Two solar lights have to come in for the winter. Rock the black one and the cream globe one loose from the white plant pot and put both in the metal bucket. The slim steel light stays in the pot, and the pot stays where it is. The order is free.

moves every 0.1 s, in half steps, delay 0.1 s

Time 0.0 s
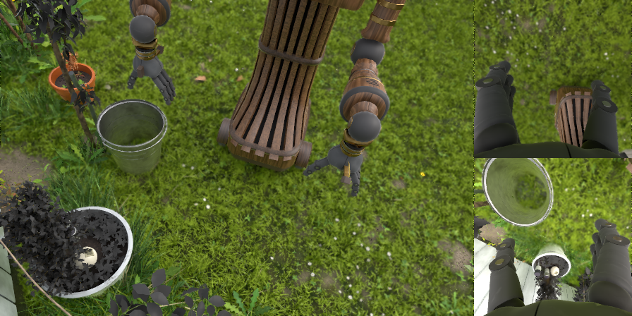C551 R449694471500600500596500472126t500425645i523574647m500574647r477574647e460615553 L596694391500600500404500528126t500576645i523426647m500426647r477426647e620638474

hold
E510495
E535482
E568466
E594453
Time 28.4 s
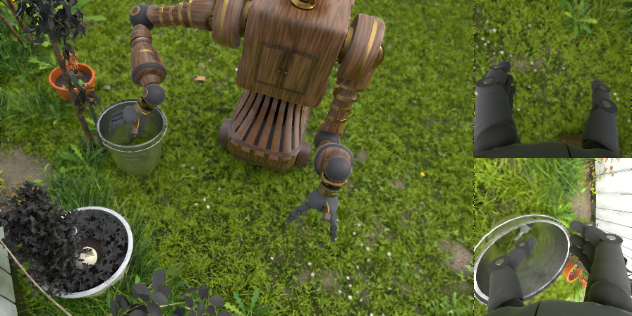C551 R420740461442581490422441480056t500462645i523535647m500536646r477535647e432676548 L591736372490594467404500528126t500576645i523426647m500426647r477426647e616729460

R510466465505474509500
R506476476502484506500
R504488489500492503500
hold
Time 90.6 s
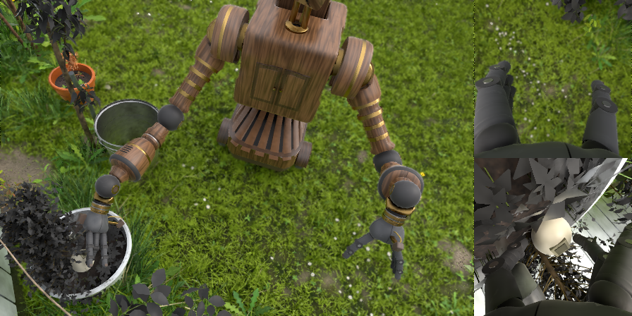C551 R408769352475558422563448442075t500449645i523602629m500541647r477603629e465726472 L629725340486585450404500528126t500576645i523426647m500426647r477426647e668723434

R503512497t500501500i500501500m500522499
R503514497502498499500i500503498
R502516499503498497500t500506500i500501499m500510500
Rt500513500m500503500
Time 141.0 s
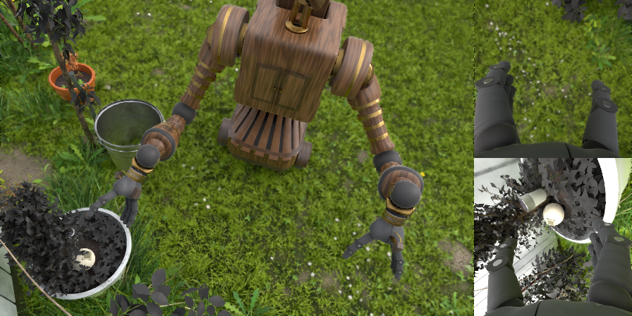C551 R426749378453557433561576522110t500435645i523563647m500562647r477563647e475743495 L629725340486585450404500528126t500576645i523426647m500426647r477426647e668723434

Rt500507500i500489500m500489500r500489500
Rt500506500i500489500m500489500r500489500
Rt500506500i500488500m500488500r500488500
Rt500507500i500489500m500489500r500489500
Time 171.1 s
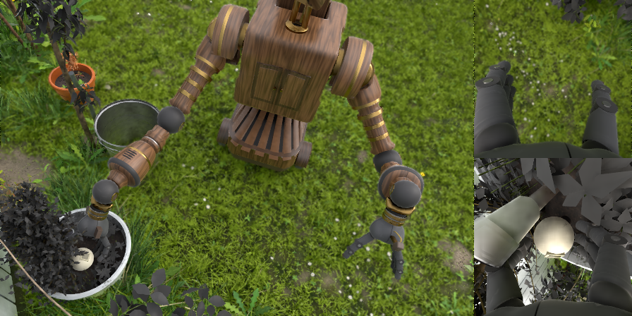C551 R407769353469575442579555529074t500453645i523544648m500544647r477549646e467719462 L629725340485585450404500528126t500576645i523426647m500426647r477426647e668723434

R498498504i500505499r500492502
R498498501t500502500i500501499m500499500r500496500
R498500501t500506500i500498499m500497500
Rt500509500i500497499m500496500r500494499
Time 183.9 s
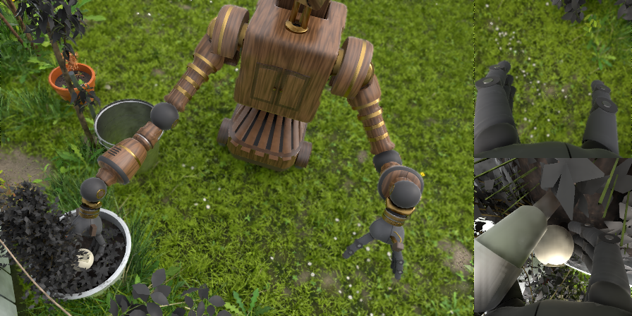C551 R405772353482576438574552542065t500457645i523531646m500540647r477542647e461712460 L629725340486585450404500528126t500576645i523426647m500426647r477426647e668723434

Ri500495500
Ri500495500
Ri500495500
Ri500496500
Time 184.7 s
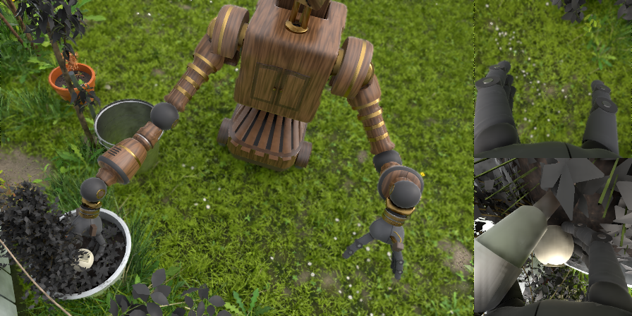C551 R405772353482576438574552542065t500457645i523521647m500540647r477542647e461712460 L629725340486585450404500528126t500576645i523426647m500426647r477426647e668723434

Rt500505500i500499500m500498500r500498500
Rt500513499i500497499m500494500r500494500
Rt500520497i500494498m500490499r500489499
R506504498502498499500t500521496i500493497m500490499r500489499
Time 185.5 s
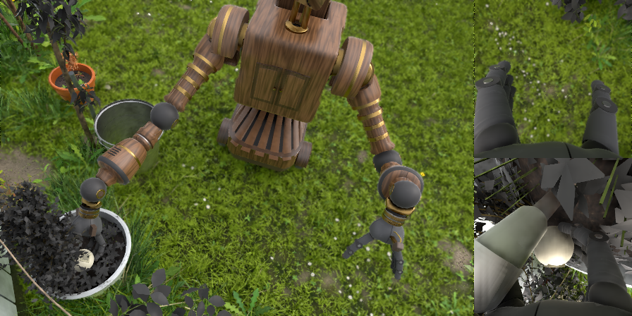C551 R405772353482576438574552542060t500460645i523517646m500538647r477540647e461712459 L629725340486585450404500528126t500576645i523426647m500426647r477426647e668723434

hold
R506500498
R506496498
R504492499
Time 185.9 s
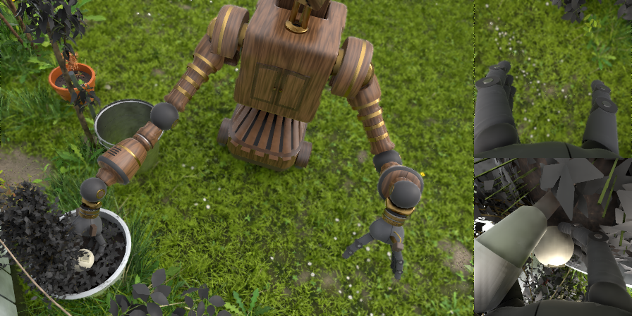C551 R405772353482577438574551543060t500460645i523517646m500538647r477540647e461712460 L629725340486585450404500528126t500576645i523426647m500426647r477426647e668723434

R503490497500500500500
R502488499
R502486499
hold
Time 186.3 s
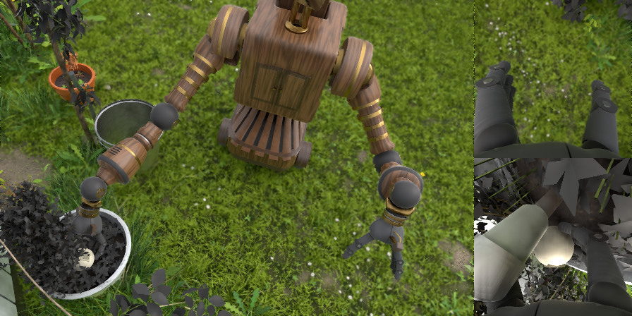C551 R405771354482577439575551543060t500461645i523517646m500538647r477540646e461713460 L629725340486585450404500528126t500576645i523426647m500426647r477426647e668723434

hold
hold
R502492499497504500500
R501492502494508500500
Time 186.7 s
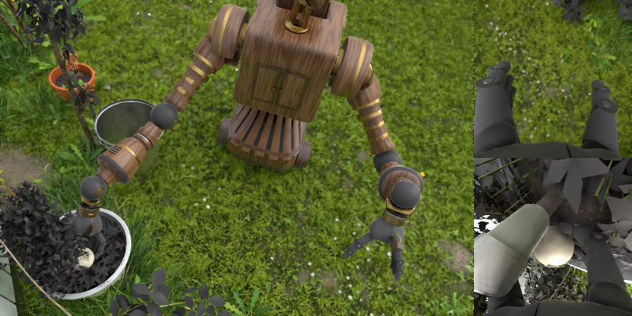C551 R405771354481577439575551541060t500461645i523517646m500538647r477540646e462714461 L629725340486585450404500528126t500576645i523426647m500426647r477426647e668723434

R501494504494508500500
R501494504496508498500
R503494503496508498500
R503492503497508500500
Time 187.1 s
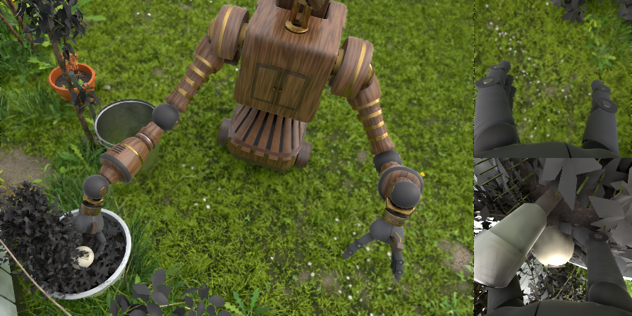C551 R405770355478575438578552535060t500461645i523517646m500538647r477540646e462718464 L629725340486585450404500528126t500576645i523426647m500426647r477426647e668723434

R503492503498508501500
R501492502498506501500
R503496500497504500500
hold
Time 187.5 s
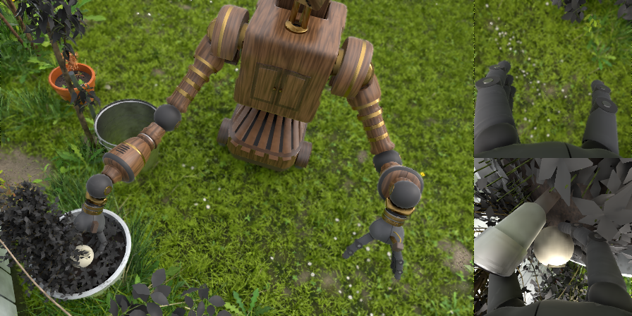C551 R405769355475574438579553531060t500461645i523517646m500538647r477540646e463720465 L629725340486585450404500528126t500576645i523426647m500426647r477426647e668723434

hold
R500498500
hold
R501494502500502500500
R501492502498504501500
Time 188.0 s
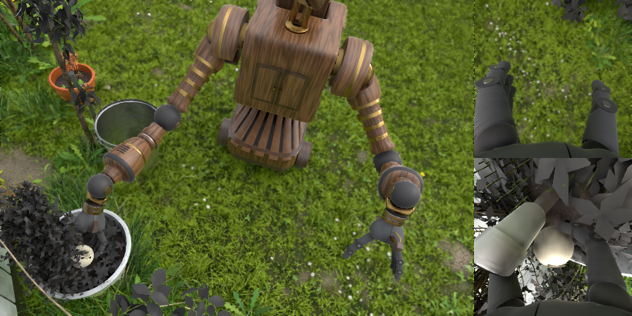C551 R405769355475574438580553530060t500461645i523517646m500538647r477540646e463720465 L629725340486585450404500528126t500576645i523426647m500426647r477426647e668723434

R501492502497504500500
R503492503497504500500
R503490503498506501500
R503490503498506501500
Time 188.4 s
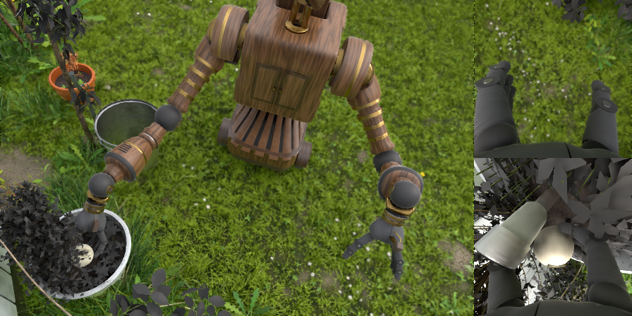C551 R405767356472573437580554527060t500461645i523517646m500538647r477540646e464722467 L629725340486585450404500528126t500576645i523426647m500426647r477426647e668723434

R504490502497504500500
R503492503496504501500
R503492503496506501500
R503490503497506500500
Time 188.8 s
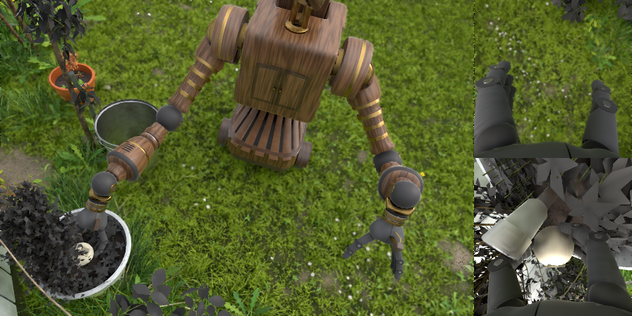C551 R406765356469571437580555523060t500461645i523517646m500538647r477540646e465724469 L629725340486585450404500528126t500576645i523426647m500426647r477426647e668723434

R503488503497504500500
R503492503497504500500
hold
R501496502
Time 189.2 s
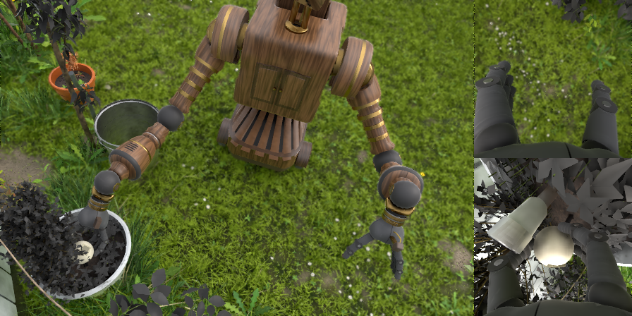C551 R406764357467570436581556519060t500461645i523517646m500538647r477540647e465725470 L629725340486585450404500528126t500576645i523426647m500426647r477426647e668723434

hold
hold
R500492503497502500500
R502486506496504498500
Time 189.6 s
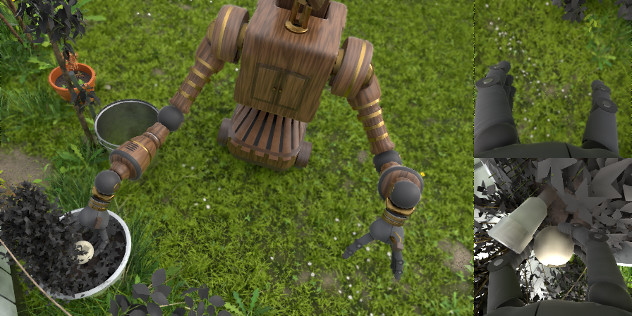C551 R406764357467569436581556518060t500461645i523517646m500538647r477541647e465725470 L629725340486585450404500528126t500576645i523426647m500426647r477426647e668723434

R502484506494506500500
R502480506496506501500
R505478506494504502500i500496499r500485498
R505476506491504502500
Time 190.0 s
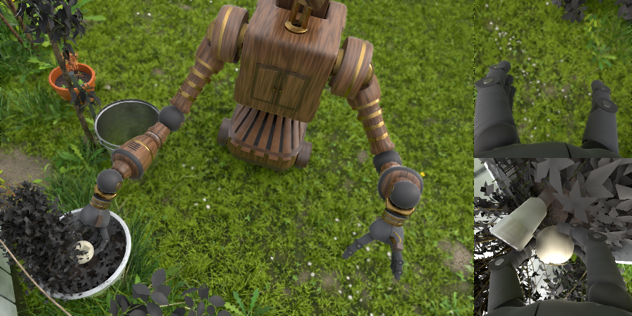C551 R407762359464567435581557514054t500467644i523513645m500538647r477540646e466728473 L629725340486585450404500528126t500576645i523426647m500426647r477426647e668723434

R505480503491506502500t500515497i500499500m500485497r500485498
R504482502494506502500t500515496i500492497m500481496r500481497
R504484502494506502500t500510498i500493498m500483497
R504484502493508504500t500504499i500497499m500487498r500486498
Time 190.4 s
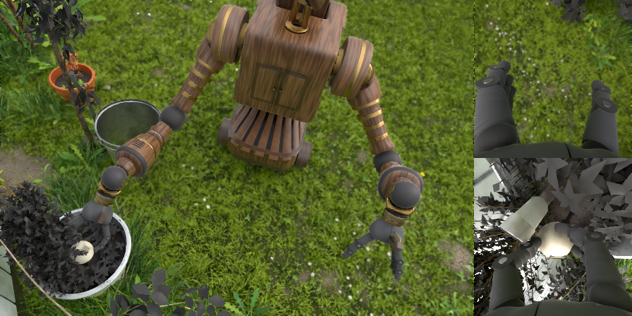C551 R408760360461565435581558509043t500474643i523508643m500534646r477535646e467730475 L629725340486585450404500528126t500576645i523426647m500426647r477426647e668723434

R503484500493508504500t500498501i500503502m500491499r500493500
R501486502493508504500t500495501i500505502m500498500r500499500
Rt500500501i500499502m500497501r500499501
Rr500498500
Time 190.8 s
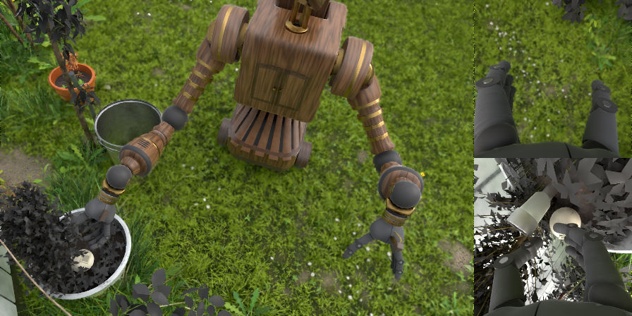C551 R409758360457561434580560503036t500473644i523510645m500527646r477529646e468732477 L629725340486585450404500528126t500576645i523426647m500426647r477426647e668723434

Rt500504500i500496500m500497500r500496500
Rt500505499i500496499m500496499r500496499
Rt500506499i500496499m500496499r500496500
Rr500496500
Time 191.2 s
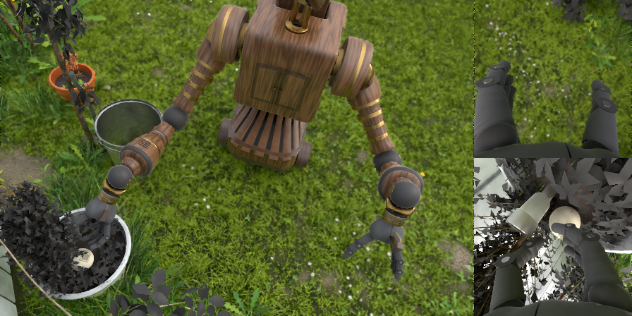C551 R409758360457561434580560503026t500479643i523505645m500522645r477524646e468732477 L629725340486585450404500528126t500576645i523426647m500426647r477426647e668723434

Ri500497500m500497500r500496500
R500500503t500503500i500497500m500497500
Rt500503500i500497500m500497500r500497500
Rt500503500i500497500m500497500r500497500
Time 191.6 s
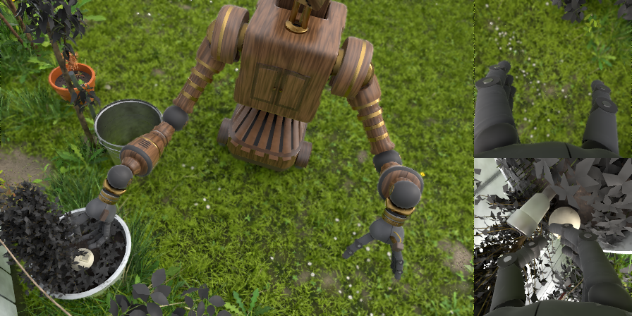C551 R409758361457561434580560503019t500482643i523502645m500519645r477521646e468732477 L629725340486585450404500528126t500576645i523426647m500426647r477426647e668723434

Rt500503500i500497500r500497500
Rt500503500m500497500r500497500
Rt500501500i500501500m500499500r500499500
R500500500t500495501i500513502m500504501r500504501
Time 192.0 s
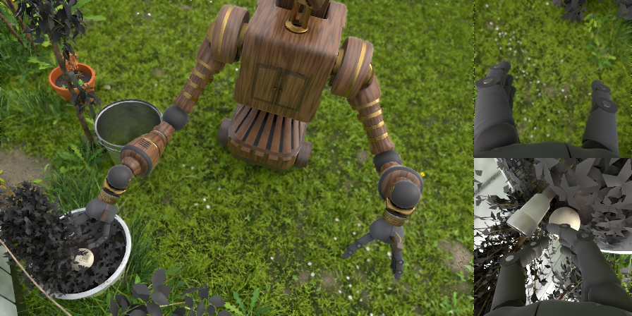C551 R409758361457561434580560503014t500485643i523500645m500517645r477518646e468732477 L629725340486585450404500528126t500576645i523426647m500426647r477426647e668723434

R503502500503498500500t500488502i500519501m500510501r500508501
R503504500t500486502i500522501m500511501r500509501
R503502500503498500500i500517501
R501502502503498500500i500513500m500506500
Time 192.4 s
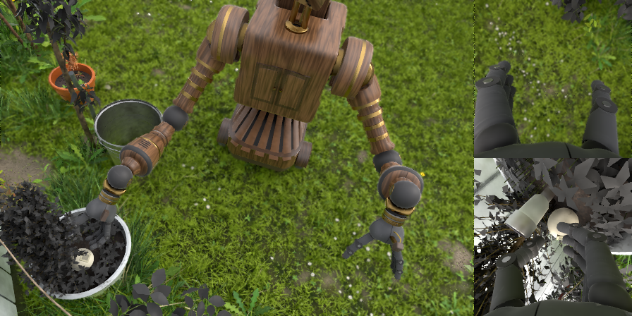C551 R409759361457562434580560505035t500473645i523521646m500526646r477526647e468732477 L629725340486585450404500528126t500576645i523426647m500426647r477426647e668723434

R501502502503498500500i500508500m500503500r500502500
R503504500i500506500m500501500
R504504502503500500500i500504500m500499500
R504504502504498502500i500503500
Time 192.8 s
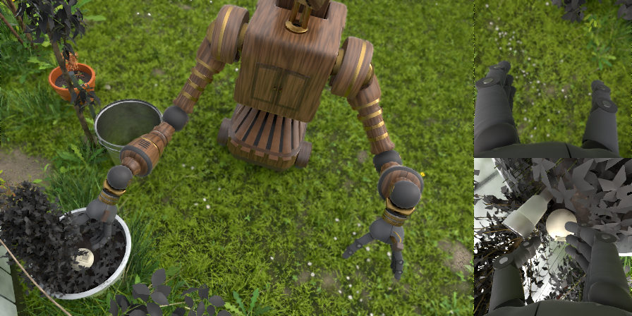C551 R410759361458564436580560507040t500471645i523529646m500528646r477528647e469732477 L629725340486585450404500528126t500576645i523426647m500426647r477426647e668723434

hold
R501502502503500500500
R501502502504500499500
R503502500503498500500
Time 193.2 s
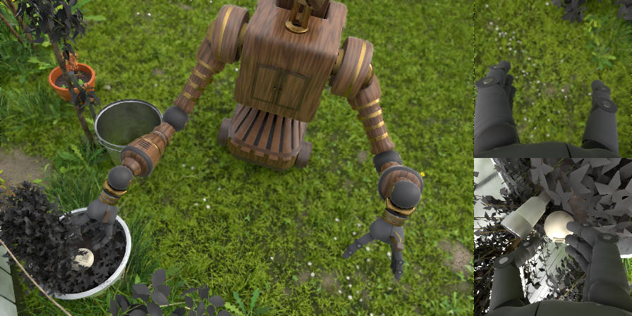C551 R410760361458565437579560509040t500470645i523530646m500528646r477528647e469732476 L629725340486585450404500528126t500576645i523426647m500426647r477426647e668723434

R503504500503498500500i500499500
R503504500503498500500
R503504500503498500500t500491500i500509500m500510500r500509500
R502504499504496499500t500489500i500513500m500515500r500511500
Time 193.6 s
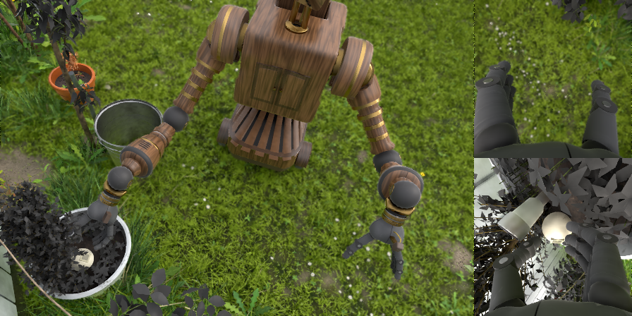C551 R411761361459567438579560512042t500469645i523530647m500529646r477529647e469732476 L629725340486585450404500528126t500576645i523426647m500426647r477426647e668723434

R500506497506496500500i500514500m500516500
R500504497506496500500i500510500m500512500
R503506497506496500500
R502508496506494500500
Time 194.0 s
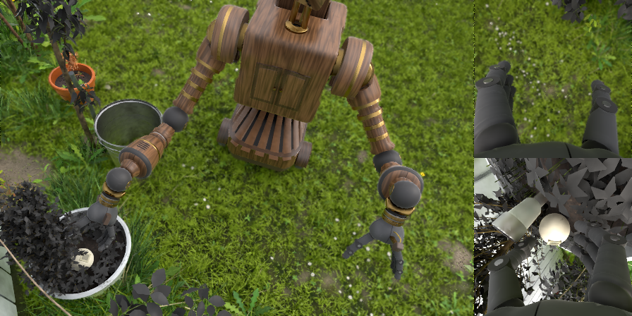C551 R411762361461569439579559517067t500460645i523543647m500545647r477538647e469730474 L629725340486585450404500528126t500576645i523426647m500426647r477426647e668723434

R502508496504494499500m500496500
R500508497504496499500t500502500i500501500m500499500r500499500
R500508497504494499500t500501500r500499500
R496506495504492499500t500498500r500502500
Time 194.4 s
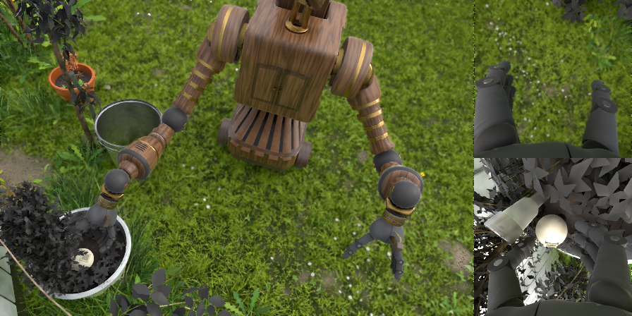C551 R411764360465572440578558524065t500461645i523543647m500544647r477538647e468729472 L629725340486585450404500528126t500576645i523426647m500426647r477426647e668723434

R492508494503492497500t500494500i500502500m500501500r500506500
R492508494502490496500t500493500m500501500r500507500
R492506494502490496500t500494500i500503500
R492506494502490496500t500495500m500501500
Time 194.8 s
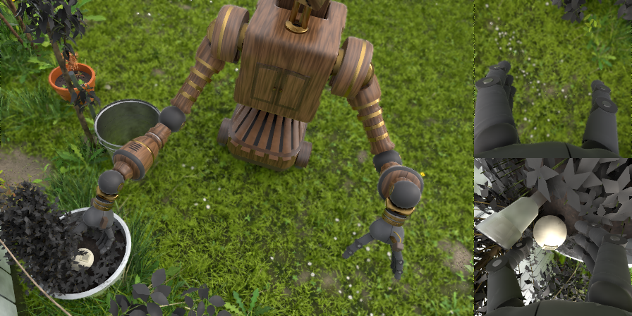C551 R410766358471574439578555530071t500456645i523543647m500544647r477544647e466726470 L629725340486585450404500528126t500576645i523426647m500426647r477426647e668723434

R491508492502490496500t500496500i500503500
R488510492502492496500i500503500m500501500
R488510492502492496500
R488512492502490496500
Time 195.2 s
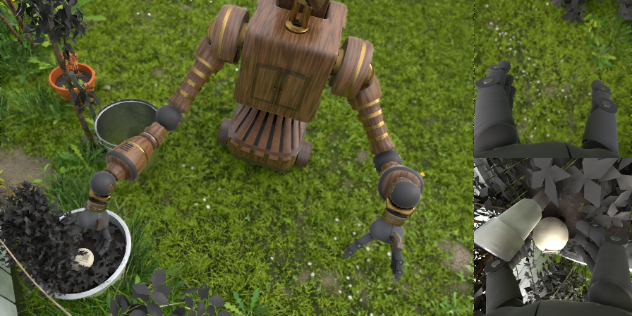C551 R407768356478576439577552537074t500453645i523545647m500545647r477545647e463721466 L629725340486585450404500528126t500576645i523426647m500426647r477426647e668723434

R488512492502492499500
R489514493
R492518494500496500500t500499500i500500499
R492520494501496502500
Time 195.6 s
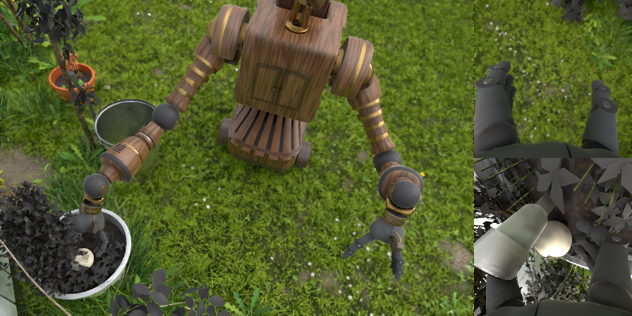C551 R405770355481577439576551540074t500453645i523545647m500544647r477545647e462716463 L629725340486585450404500528126t500576645i523426647m500426647r477426647e668723434

R493516495501496502500t500500501
Ri500502500
R498510501t500499500
hold
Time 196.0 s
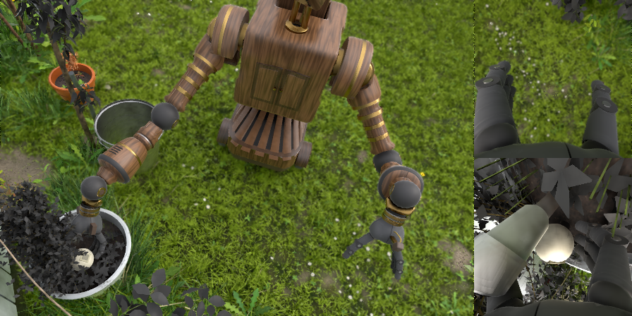C551 R405771354481577439575551541072t500455645i523543646m500544647r477545647e462714461 L629725340486585450404500528126t500576645i523426647m500426647r477426647e668723434

Ri500503501m500502500
R501510502
R502510499500498500500i500503501
R503512497500496500500t500497500i500503500m500503500
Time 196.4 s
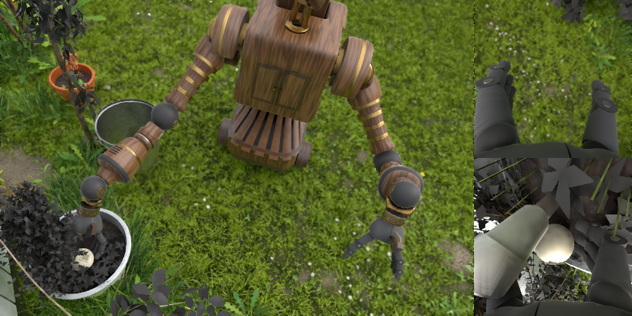C551 R404771354481576438575552541071t500455645i523544647m500543647r477545647e461714461 L629725340486585450404500528126t500576645i523426647m500426647r477426647e668723434

R503512495i500504500
R503510495502496499500
Ri500504499
R505508496500498500500m500505499
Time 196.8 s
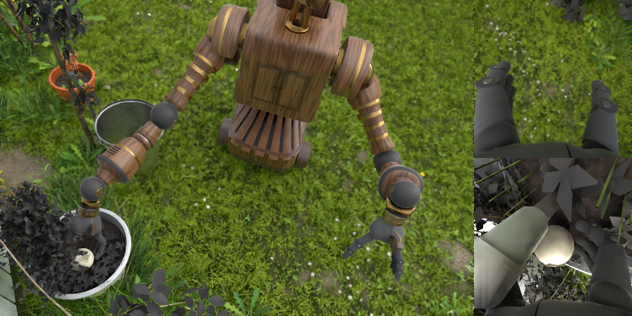C551 R404772354482577438575551542070t500455645i523544647m500543647r477545647e461712460 L629725340485585450404500528126t500576645i523426647m500426647r477426647e668723434

Rt500496500i500504499
hold
Rt500504500i500496500m500496500r500495500
Rt500505500i500495500m500495500
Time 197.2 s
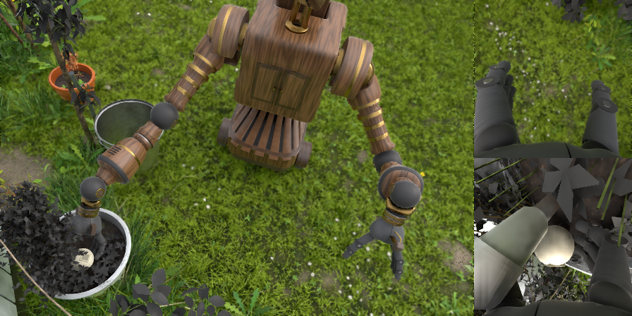C551 R404772353482576438574552542068t500456645i523542647m500541646r477543647e461713460 L629725340486585450404500528126t500576645i523426647m500426647r477426647e668723434

Rm500495500r500495500
Rt500505500i500495500m500495500r500495500
R506504498t500505500i500495500m500499500r500495500
Rt500501500i500495500r500499500
